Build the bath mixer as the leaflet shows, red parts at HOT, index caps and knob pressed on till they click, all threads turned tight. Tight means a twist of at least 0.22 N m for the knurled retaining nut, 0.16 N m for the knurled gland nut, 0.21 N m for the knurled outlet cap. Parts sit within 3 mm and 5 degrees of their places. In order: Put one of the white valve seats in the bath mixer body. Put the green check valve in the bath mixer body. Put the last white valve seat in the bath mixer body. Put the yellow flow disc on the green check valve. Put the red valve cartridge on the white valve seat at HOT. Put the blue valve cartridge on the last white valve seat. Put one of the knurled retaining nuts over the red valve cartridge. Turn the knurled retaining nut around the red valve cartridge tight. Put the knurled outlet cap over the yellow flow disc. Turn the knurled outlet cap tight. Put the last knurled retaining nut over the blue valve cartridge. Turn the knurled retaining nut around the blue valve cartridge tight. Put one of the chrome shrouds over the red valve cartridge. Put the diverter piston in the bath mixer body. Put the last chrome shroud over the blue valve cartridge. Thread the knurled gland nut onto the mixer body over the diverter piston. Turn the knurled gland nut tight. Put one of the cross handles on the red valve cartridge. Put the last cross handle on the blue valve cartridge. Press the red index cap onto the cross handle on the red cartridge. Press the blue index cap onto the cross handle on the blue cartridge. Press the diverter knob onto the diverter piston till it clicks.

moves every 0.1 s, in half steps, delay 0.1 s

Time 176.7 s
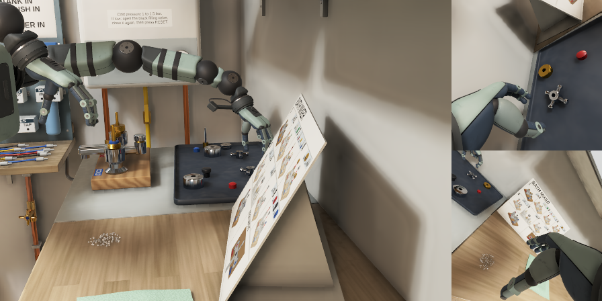C515 R427546477501600500599499484081t513490603i518589604m503590605r489590602e361488434 L523593586500600500422500563050t513492605i520430606m505429605r491466555e433528609

L496498502 B506507454
B504505468
B502503483
hold
hold
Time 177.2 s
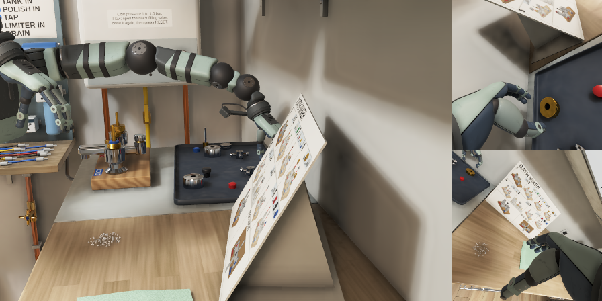C515 R420546469501600500596500471081t513490603i518589604m503590605r489590602e347488434 L530593564500600500431500573050t513492605i520430606m505429605r491466555e445528596

hold
hold
hold
L498504496
L498510490500502500500
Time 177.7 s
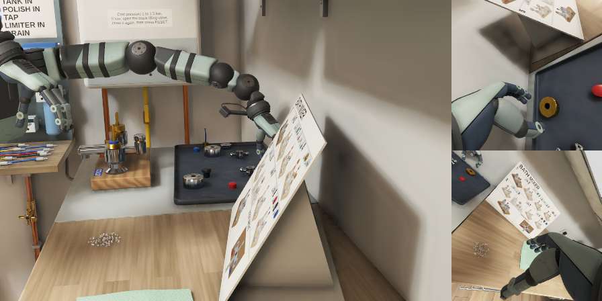C515 R420546469501600500596499471081t513490603i518589604m503590605r489590602e347488434 L530593564500600500431500572050t513492605i520430606m505429605r491466555e445528596

L496514490
L496512496
L496508498
hold
L496498502
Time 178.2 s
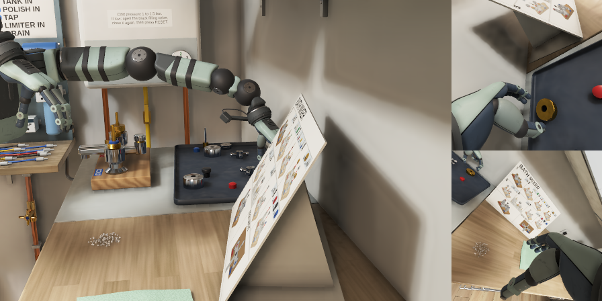C515 R420546469501600500596499471081t513490603i518589604m503590605r489590602e347488434 L530596562500600500432500573050t513492605i520430606m505429605r491466555e445532594

hold
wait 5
L488514494
L484530486
L486536488
L490532494t500498500i500501500m500502500
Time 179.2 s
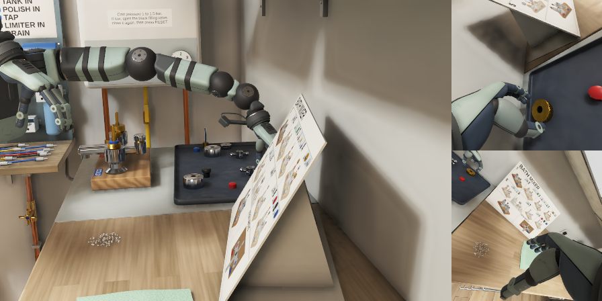C515 R420546469501600500596499471081t513490603i518589604m503590605r489590602e347488434 L529600561500600500432500573050t513492605i520430606m505429605r491466555e445533594

L494520498t500494500i500504500m500505500
L496506500
Lt500495500i500504500m500505500
Lt500496500i500506500m500505500
Lt500501500i500506500m500502500
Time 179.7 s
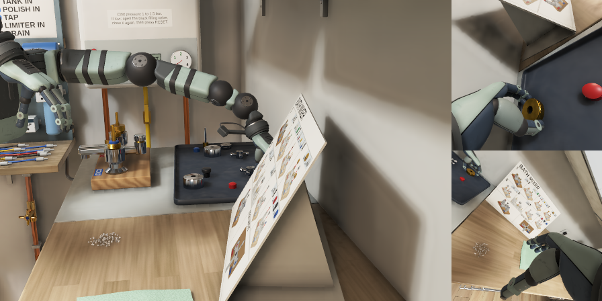C515 R420546469501600500596500471081t513490603i518589604m503590605r489590602e347488434 L528605560500600500432500573041t513487605i520434606m505434605r491466555e445536593

L496498502t499500500i500501500m500501500
Lt500493499i499502499m500502499
Lt501485498i499504499m500505499r500500498
Lt501482497i499507499m500507498
Lt501484497i499508499r500500497
Lt501484497i499509499m500509498
Li499509498r500500498
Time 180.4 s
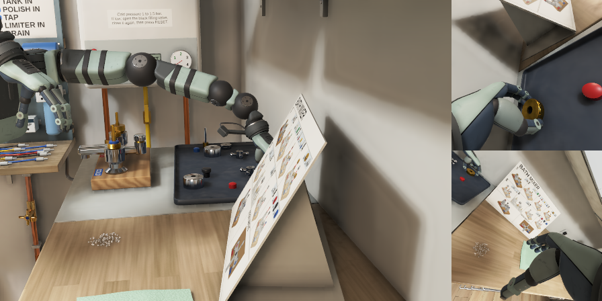C515 R420546469501600500596499471081t513490603i518589604m503590605r489590602e347488434 L528605560500600500432500573037t513485604i520436606m505436605r491466553e445536593

L494494500r500500498
L488480500500502500500r500500498
L480462500
L456450496502508500500r500499498
L432446490502514500500
